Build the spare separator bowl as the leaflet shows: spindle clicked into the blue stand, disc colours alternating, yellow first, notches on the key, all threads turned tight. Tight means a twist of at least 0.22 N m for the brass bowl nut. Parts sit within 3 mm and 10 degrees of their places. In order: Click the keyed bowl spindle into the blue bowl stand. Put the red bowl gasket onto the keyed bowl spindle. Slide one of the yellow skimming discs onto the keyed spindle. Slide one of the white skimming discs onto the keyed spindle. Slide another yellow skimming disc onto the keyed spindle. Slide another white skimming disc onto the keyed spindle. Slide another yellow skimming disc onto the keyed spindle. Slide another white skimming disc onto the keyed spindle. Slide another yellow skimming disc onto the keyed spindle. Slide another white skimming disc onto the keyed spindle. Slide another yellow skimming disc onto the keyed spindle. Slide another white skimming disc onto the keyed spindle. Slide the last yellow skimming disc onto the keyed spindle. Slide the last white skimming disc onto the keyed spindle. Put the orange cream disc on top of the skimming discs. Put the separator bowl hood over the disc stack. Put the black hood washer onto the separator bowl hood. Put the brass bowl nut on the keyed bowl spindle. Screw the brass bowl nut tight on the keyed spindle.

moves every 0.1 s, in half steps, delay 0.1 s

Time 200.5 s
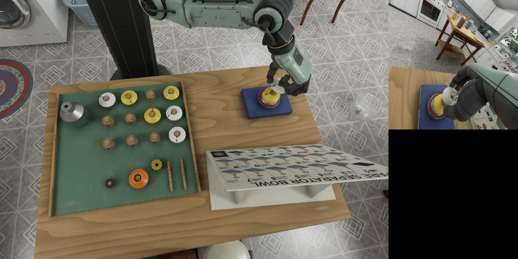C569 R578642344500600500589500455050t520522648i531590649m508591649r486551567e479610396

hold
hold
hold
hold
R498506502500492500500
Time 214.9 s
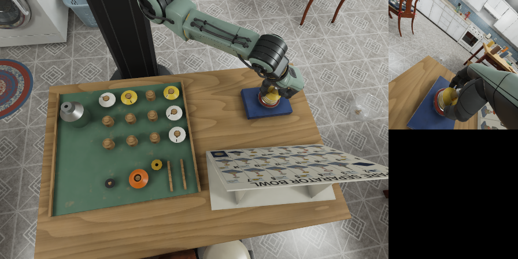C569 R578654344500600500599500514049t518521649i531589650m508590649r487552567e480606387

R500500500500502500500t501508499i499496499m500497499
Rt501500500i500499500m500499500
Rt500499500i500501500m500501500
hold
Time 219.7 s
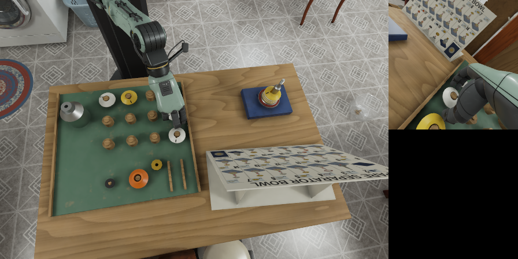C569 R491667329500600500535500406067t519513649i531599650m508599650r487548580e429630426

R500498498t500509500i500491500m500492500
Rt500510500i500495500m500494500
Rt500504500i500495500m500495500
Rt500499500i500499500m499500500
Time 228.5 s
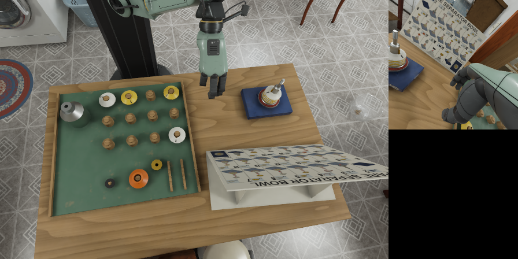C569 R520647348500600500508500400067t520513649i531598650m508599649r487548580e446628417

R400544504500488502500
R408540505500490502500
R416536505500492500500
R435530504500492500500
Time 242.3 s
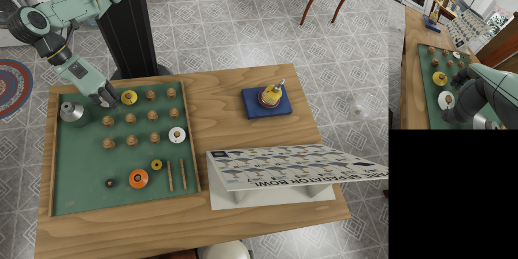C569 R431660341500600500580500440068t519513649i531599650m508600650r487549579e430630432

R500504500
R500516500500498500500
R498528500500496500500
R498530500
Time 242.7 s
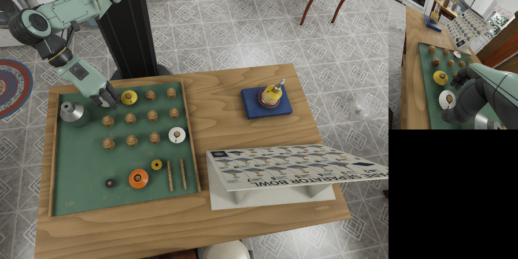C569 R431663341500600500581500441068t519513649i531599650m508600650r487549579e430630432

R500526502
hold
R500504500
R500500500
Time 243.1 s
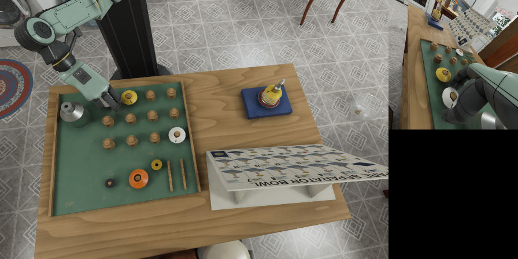C569 R430667341500600500581500441068t519513649i531599650m508600650r487549579e430630433

hold
Rt500502500i500498500m500498499
Rt500505500i500495500m500494499
Rt500509500i500491500m500491500
Rt500510500i500495500m500494500
Rt500504500i500495500m500495500
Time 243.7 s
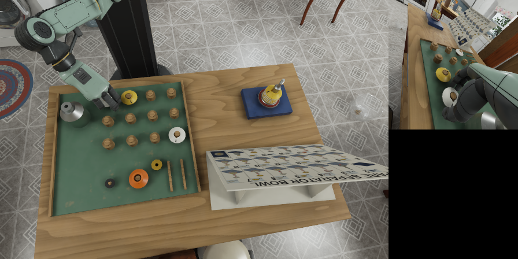C569 R430667341500600500581500441058t519517649i531594650m508594650r487549579e430630433

Rt500499500i500499500m500499500
Rt500504499i500496499m500496499r500500499
Rt501511498i499495499m500495498r500500496
Rt501515498i499493499m500493498
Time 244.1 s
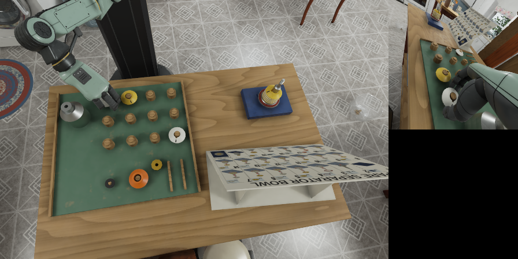C569 R430667341500600500581500441052t520520649i531590650m508591650r487549579e430630433

Rr500500496
Rt500515498i499492499m500492499r500500497
Rr500500497
Rr500501497
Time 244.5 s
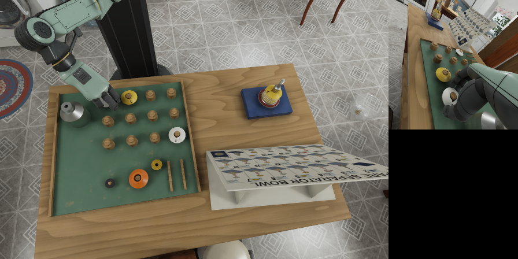C569 R430667341500600500581500441049t520521649i530589650m508590650r487549574e430630433

R500498500r500501497
R500496500
R500488500i500493499r500501497
R502468500
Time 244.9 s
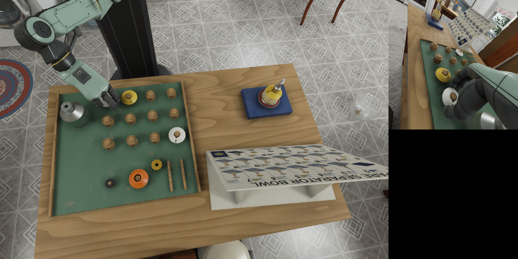C569 R430666341500600500581500441049t519521649i530589650m508590650r487550571e430630433

R506452499
R520456499500498500500r500501498
R540466500500496500500
R566474503500492500500
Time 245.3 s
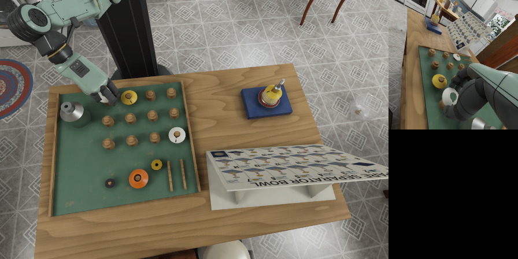C569 R434658341500600500582500442049t519521649i531589650m508590650r487551568e430630431

R586478504500490500500
R597478503500490498500
R603476502500488498500
R607474503500488498500
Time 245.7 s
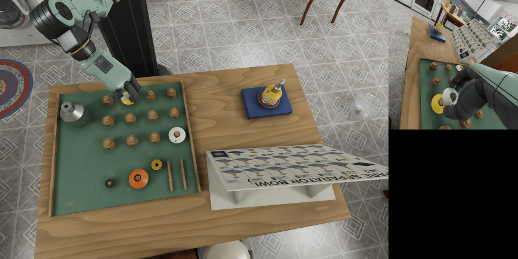C569 R450653341499600500585501447049t519521649i531589650m508590650r487551567e429630431

R607474503500490498500
R607476503498488498500
R609476503499488496500
R607476503501488496500
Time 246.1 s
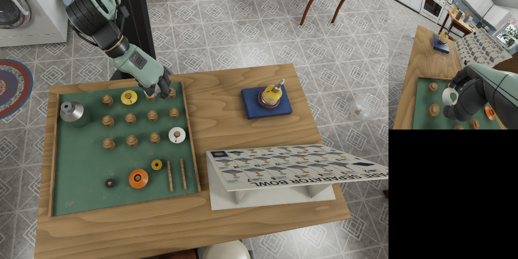C569 R476647342498600500590501456049t519521649i531589650m508590650r487551567e429630425

R607474503500488498500
R607474503500488498500
R607476503501490496500
R607476503501490496500
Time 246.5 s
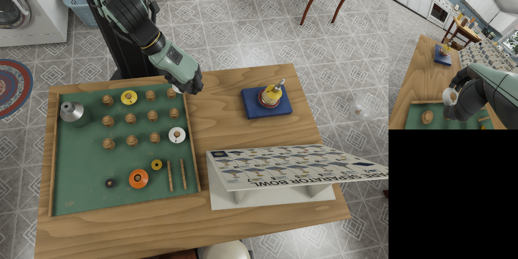C569 R500641342499600500593501464049t519521649i531589650m508590650r487551567e435629414

R607474503500488498500
R607474503500488498500
R607476503498488498500
R607476503498488498500
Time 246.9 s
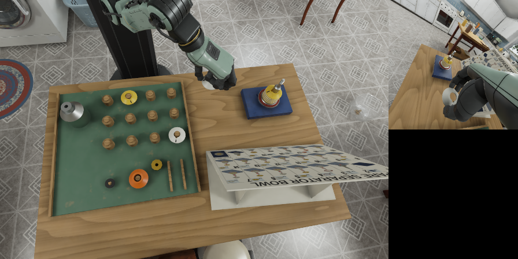C569 R523636343499600500596501472049t519521649i531589650m508590650r487551567e446625404

R607474503500488498500
R607474501500490498500
R607476501500490498500
R609478501500488498500
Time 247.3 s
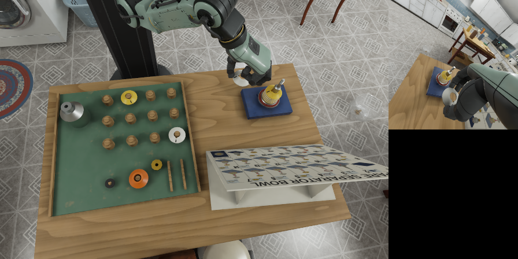C569 R547631344499600500598501480049t519521649i531589650m508590650r487551567e461619395

R607482501499488496500
R599488502499490496500
R587498502498492498500
R567512501498494498500
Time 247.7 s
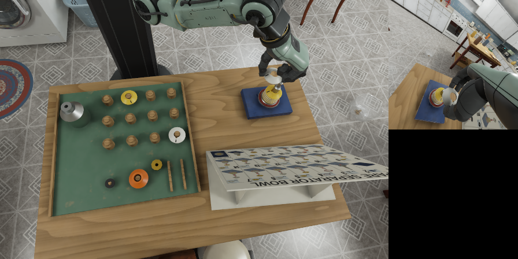C569 R570627344499600500599501489049t519521649i531589650m508590650r487551567e477609389

R545528499500496498500t502515498
R522548500
R507558497
R498560498498500498500
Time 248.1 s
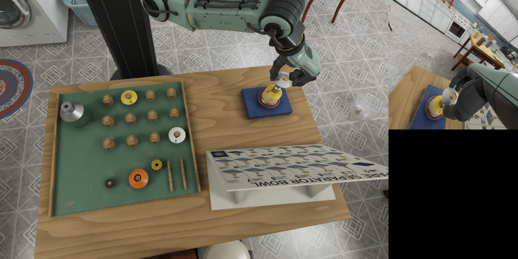C569 R578635345499600501600501491049t520521649i531589650m508590650r487551567e482605389

R498548498
R498528500
hold
hold
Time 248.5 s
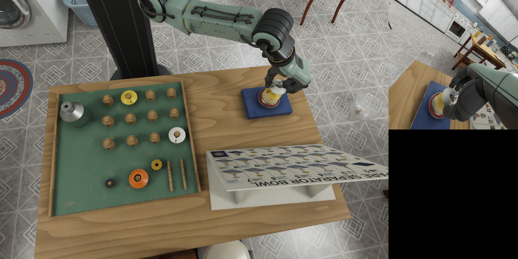C569 R578643344499600500600501491049t521521649i531589650m508590650r487551567e480607390

hold
hold
R500508500500490500500t500515497
R500514498500486500500
R500510498500504498500
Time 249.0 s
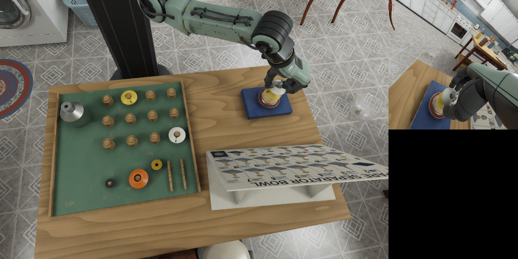C569 R578645344500600500600500496049t520521649i531589650m508590650r487551567e480607390

R500504500500522498500
R500504502500504500500
R500506500500482500500
R500504498500498500500
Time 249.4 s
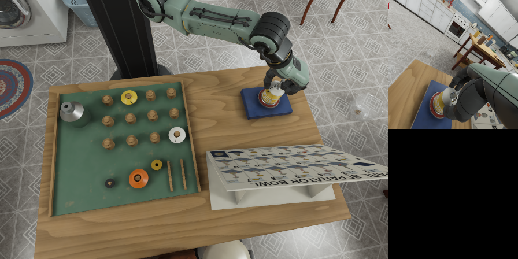C569 R578645345500600500600500493049t520521648i531589650m508590650r487551567e479608391

R500506498500518500500
R500506500500504500500
R500506500500482500500
R502508498500488500500
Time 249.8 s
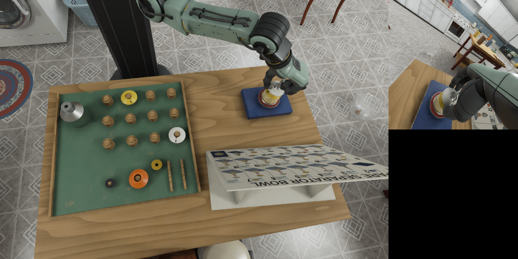C569 R578646345500600500600500493049t520521648i531588650m508589650r487551567e479608391

R502506498500506500500
R500516498500510500500
R500526500t499516498
R500522498
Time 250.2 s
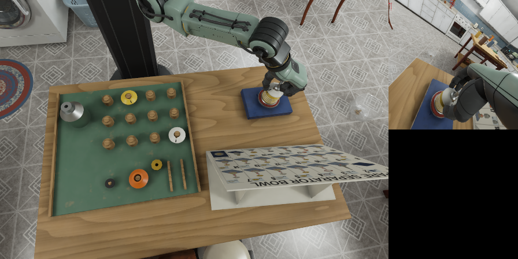C569 R578649344500600500600500492049t521521648i531588650m508589650r487551567e479608390

hold
hold
hold
Rt499512499i499496500m500495499
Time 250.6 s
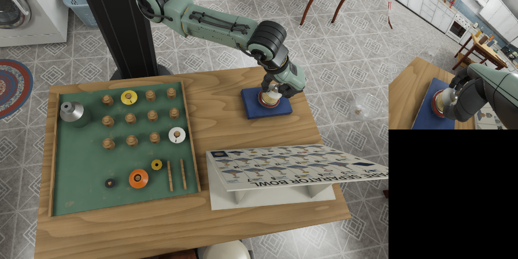C569 R578651344500600500600500492049t520521649i531588650m509589650r487551567e479609391

Rt500504500i500499500m500498500
Rt500499500i500501500m500501500
hold
Rt500499500i500501500m500501500
R500496500i500501500m500501500
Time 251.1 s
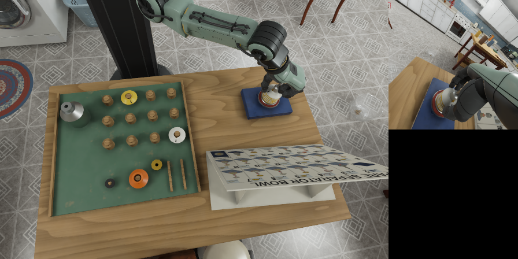C569 R578651344500600500600500492052t520519649i531589650m509590650r487551567e479609391

R500470500t500497500i500503500m500503500
R500442500t499494500i500507500m500507500r500499504
R500422500i499508500m500508500r500497507
R498418500t499497500r500497508
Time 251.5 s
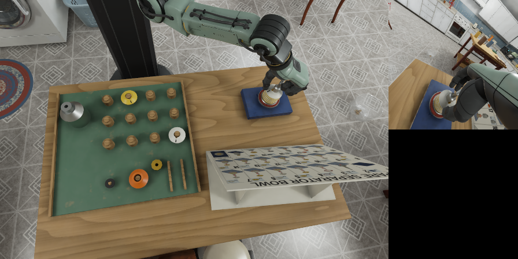C569 R578644344500600500600500492058t520516649i531593650m509594650r487551568e480608390

R490430500r500499507
R476452500r500500505
R454474499r500500504
R431492499500502502500
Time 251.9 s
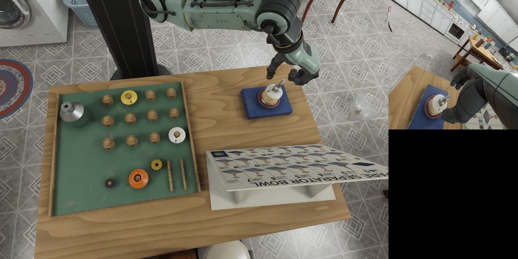C569 R575630344500600500600500492067t519513649i531599650m509599650r487548577e481606388

R411506500
R399516498
R395526499502502500500
R397530500
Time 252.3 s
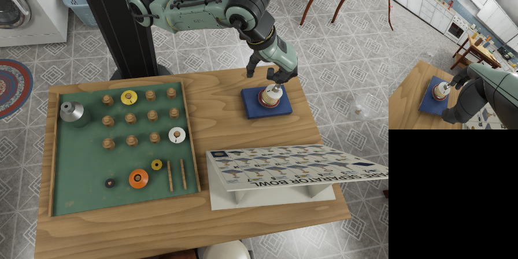C569 R557630344500600499600499491067t519513649i531599650m509599650r487548579e469614391

R397532500502502502500
R395532499
R397532500502502502500
R397532498
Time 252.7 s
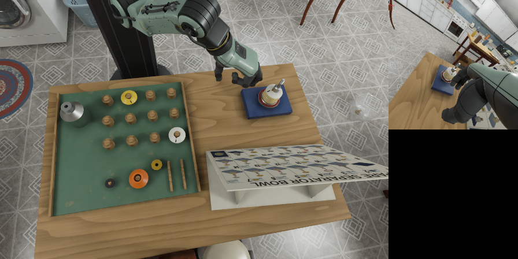C569 R535636344501600500599499489067t519513649i531599650m509599650r487548579e454622398

R395532497500502502500
R395532497500502502500
R397532500
R397532500502502502500
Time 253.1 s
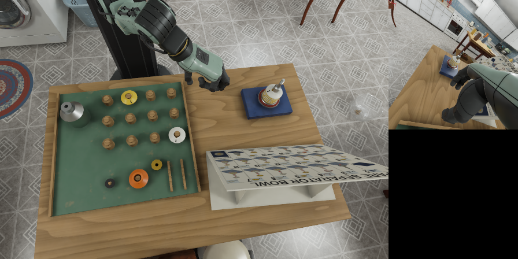C569 R512643344501600500599499487067t519513649i531599650m509599650r487548579e441627407

R397532500
R395530499500502502500
R395532499500502502500
R395532497
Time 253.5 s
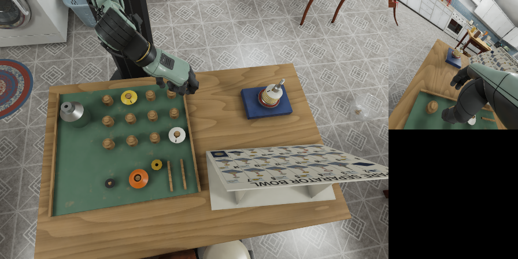C569 R489649344501600500599499486067t519513649i531599650m509599650r487548579e432629416

R397532498502502502500
R397532498
R403530499499502504500
R413526500499502504500
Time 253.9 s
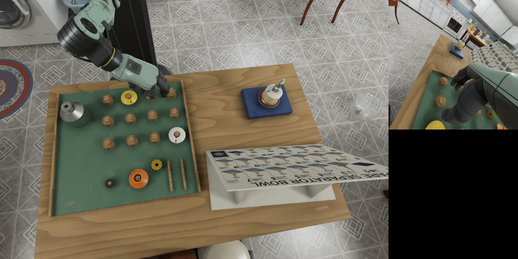C569 R466656344501600500599499485067t519513649i531599650m509599650r487548579e429630423

R431522499
R450516498
R474508498
hold
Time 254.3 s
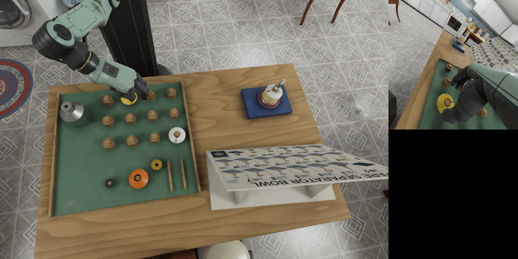C569 R452660344501600500599499484067t519513649i531599650m509599650r487548579e428630425

hold
hold
R500500500500502500500
hold
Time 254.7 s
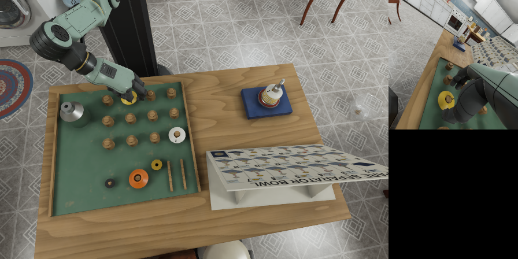C569 R450661344500600500599500484067t519513649i531599650m509599650r487548579e428630425

hold
R498516500
R498530500
R500530502
